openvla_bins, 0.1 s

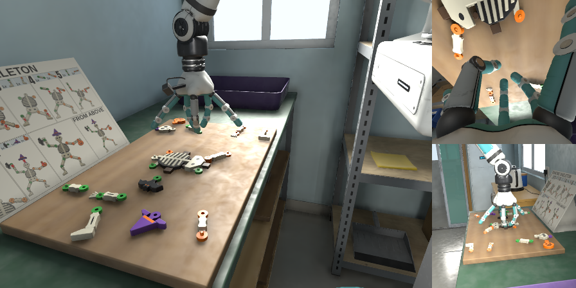R -51 -53 743, 4 92 39, 2 -39 92, 28, tips 0 -22 147, 113 -36 129, 13 17 147, -13 18 146, -112 -36 129. Base. Camera 325, -4 -92 -39

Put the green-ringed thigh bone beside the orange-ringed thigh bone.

125 122 142 130 152 139 47 128 128 128 128 128 128 128 128 128 128 128 128 128 128 128 128 128 128
